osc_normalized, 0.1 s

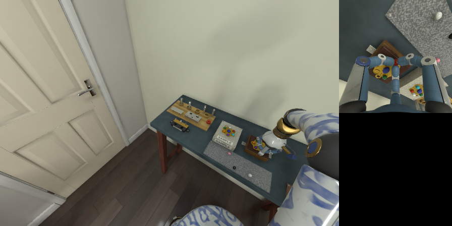R 560 11 63, -1 1 -100, -25 97 1, 9, tips 0 -12 133, 12 7 133, -11 6 133. Base. Camera 5 202 647, 58 44 -69, 61 -79 0

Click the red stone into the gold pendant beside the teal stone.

[0.083, -0.034, -0.002, -0.002, -0.003, 0.079, 1.00, 0.000, 0.000, 0.000, -0.006, -0.003, -0.006, 0.006, -0.003, -0.006, 0.000, 0.000, 0.000]
